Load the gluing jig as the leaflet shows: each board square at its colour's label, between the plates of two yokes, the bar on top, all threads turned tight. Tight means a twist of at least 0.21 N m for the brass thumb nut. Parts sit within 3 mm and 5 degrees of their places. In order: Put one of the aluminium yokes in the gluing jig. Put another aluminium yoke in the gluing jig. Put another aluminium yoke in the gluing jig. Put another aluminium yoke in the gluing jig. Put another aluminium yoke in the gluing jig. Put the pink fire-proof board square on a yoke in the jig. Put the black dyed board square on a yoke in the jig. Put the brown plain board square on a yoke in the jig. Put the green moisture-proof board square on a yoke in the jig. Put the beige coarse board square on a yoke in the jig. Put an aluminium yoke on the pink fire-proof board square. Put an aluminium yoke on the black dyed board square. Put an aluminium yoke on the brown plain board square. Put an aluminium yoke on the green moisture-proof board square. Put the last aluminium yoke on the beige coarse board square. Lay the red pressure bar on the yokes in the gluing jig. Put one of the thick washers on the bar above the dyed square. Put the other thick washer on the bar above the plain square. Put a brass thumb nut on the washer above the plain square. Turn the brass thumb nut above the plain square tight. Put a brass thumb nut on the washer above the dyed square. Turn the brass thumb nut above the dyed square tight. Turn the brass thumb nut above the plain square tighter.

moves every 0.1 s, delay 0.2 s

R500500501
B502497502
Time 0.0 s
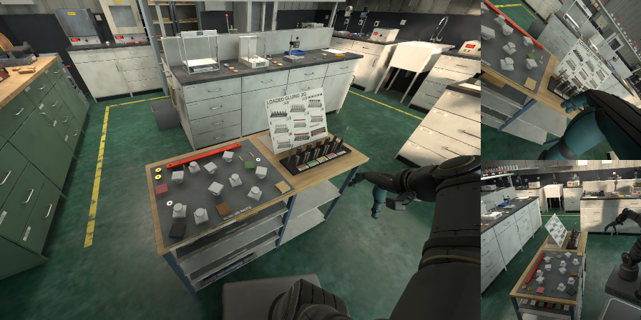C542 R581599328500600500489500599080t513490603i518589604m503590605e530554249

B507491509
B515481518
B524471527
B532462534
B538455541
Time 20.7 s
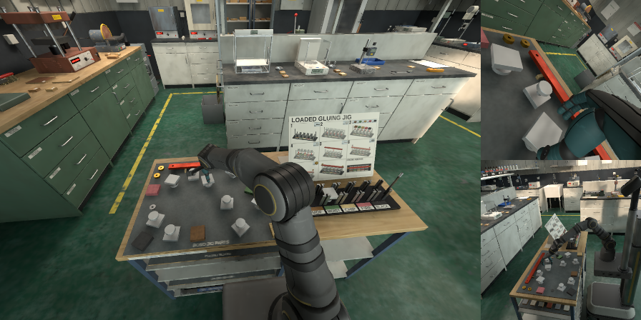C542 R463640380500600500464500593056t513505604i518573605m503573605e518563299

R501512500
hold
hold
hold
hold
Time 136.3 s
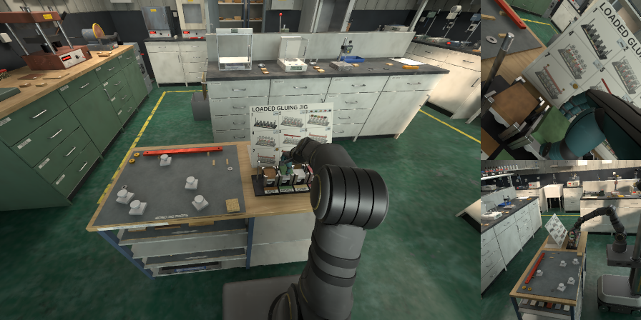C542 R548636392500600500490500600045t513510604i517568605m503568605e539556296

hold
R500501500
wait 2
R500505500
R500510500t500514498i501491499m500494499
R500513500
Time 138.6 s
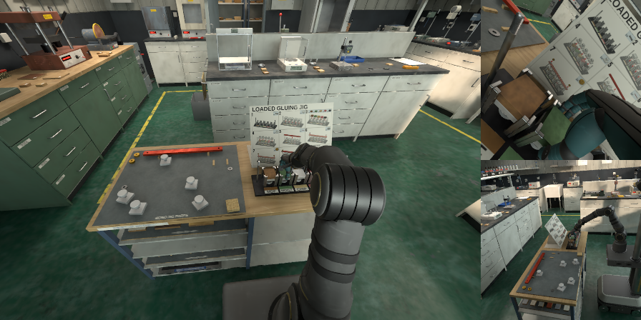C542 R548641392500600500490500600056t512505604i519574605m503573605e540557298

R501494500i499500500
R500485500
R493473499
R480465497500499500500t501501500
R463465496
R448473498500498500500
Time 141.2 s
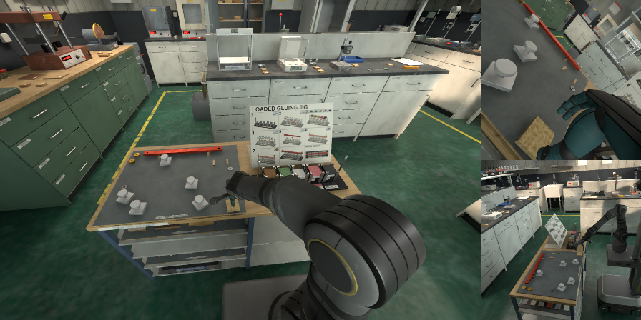C542 R491640358500600500481500598055t513505604i518574605m503573605e531550275

hold
hold
R501500501
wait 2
R500509501
R500519501
R500528501
R500530500
R500527500
R500521500
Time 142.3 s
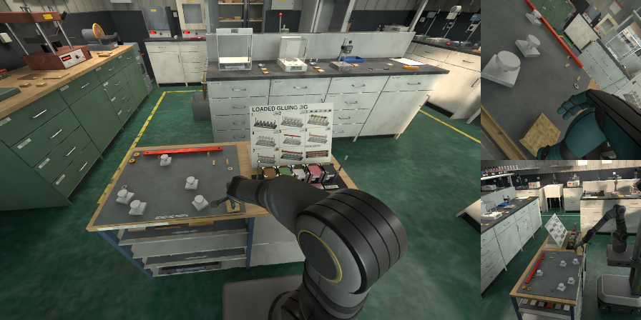C542 R491647358500600500481500598055t513505604i518574605m503573605e528551279

R501513500
R501506500
hold
hold
hold
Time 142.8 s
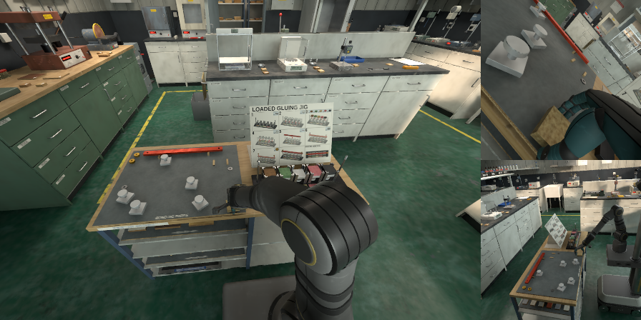C542 R491653358500600500481500598055t513505604i518574605m503573605e525552282

Rt500503500i500498500m500497500
Rt500506500i500496500m500495500
Ri500496500
Rt500505500i500496500m500495500
Rt499500500i500495500m501500500
Ri500499500
Rt500506500i500498500m500498500
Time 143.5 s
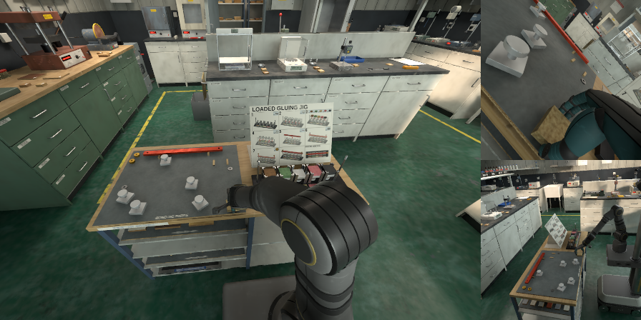C542 R491653358500600500481500598047t513509604i518570605m503569606e525552282

Rt501512499i500496499m500496499
R500498500t501516498i500492499m500494499
R501489501
R503478502t501515498i500491499m500493499
R512464506500501500500
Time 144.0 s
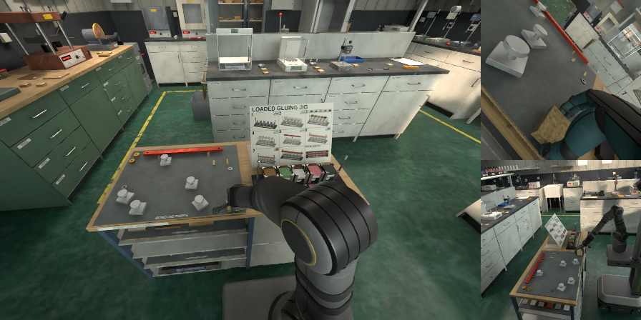C542 R490653358500600500481500598045t513511604i518569605m504569605e525551282

R521454510
R534452516500502500500
R543456521
R552464525500502500500
R556471527
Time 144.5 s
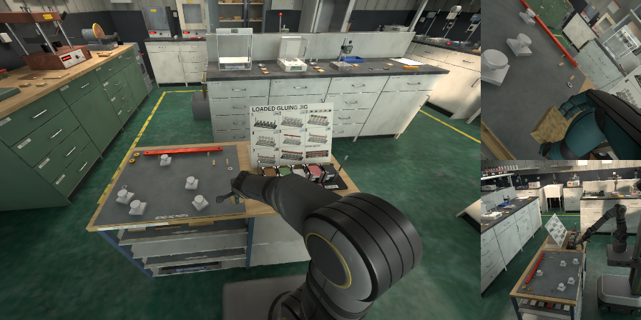C542 R498637361500600500483500599045t513511604i518568605m503568605e533549274

R559477528500502500500
R561481529
R562486530500502500500
R563489531500502500500
R563494531500502500500
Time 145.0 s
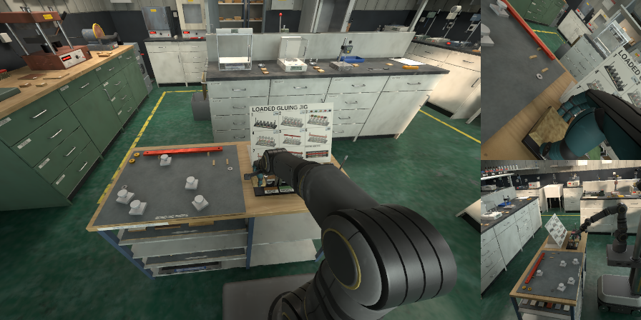C542 R521626372499600500486500599045t513511604i518568605m503568605e535550275

R563497531500502499500
R563501530500502499500
R563505530501502499500
R560512528501502500500e506516542
R554519526
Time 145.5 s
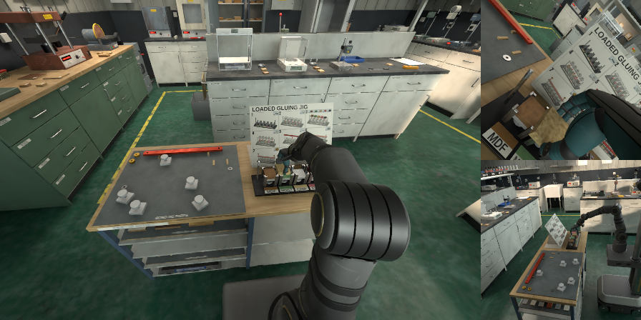C542 R546624385500600499489501599045t513511604i518568605m503568605e535553289

R540524519
R525524512
R512518505
hold
hold
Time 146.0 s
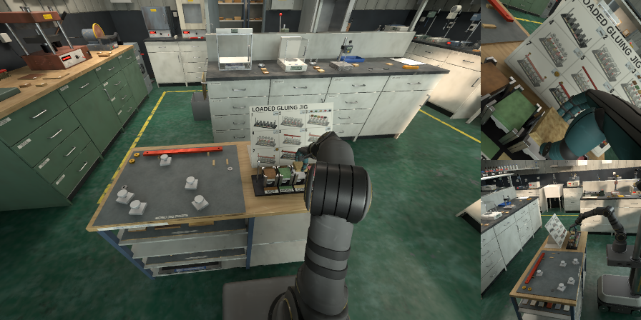C542 R564631387499600500491500600045t513511604i518568605m503568605e537558296

hold
hold
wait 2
R499499500
hold
hold
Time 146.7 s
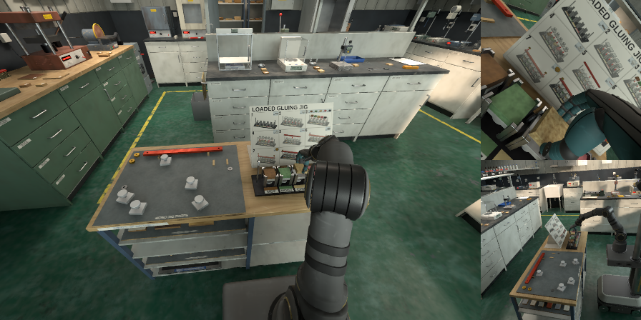C542 R565633387499600500491500600045t513511604i518568605m503568605e537558296

hold
R500501501500500498500
R500502502500499496500
hold
R501502502500499497500
R501503502
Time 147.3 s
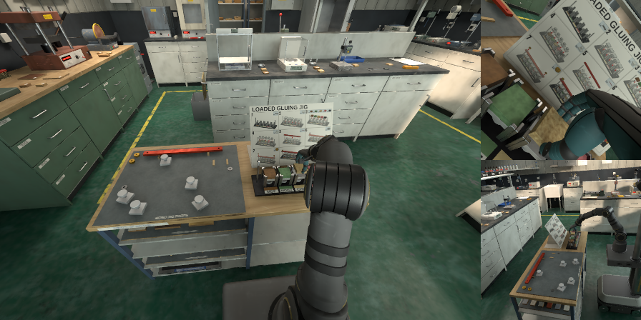C542 R565634393502600500490500599045t513510604i518568605m503568605e538559302

R501505502
R500505501
R500506501
R500505501
Ri499493500m501496499
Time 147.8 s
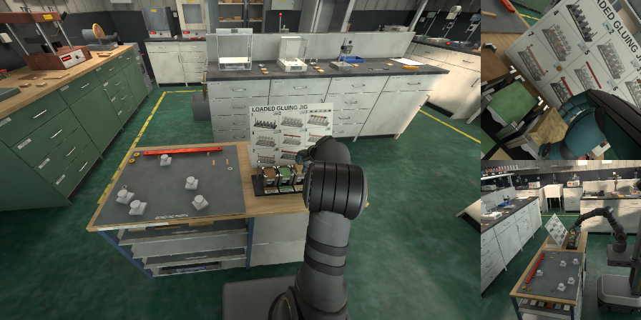C542 R565635394504600501489500599045t513509604i518567605m503567605e538559302

hold
hold
R500498501
R499493501499500499500
R498493501500500495500
R497495501500499490500
